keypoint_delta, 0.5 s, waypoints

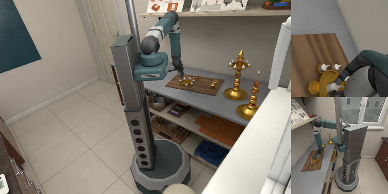R 231 782 1475, 20 98 -6, 27 0 96, 7, tips 15 30 124, 16 60 126, 6 44 67. Base. Camera 865, -8 53 84, 99 15 0

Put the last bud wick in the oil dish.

R487501504503501508499501495t500505499i501495499m500500500 B500500500
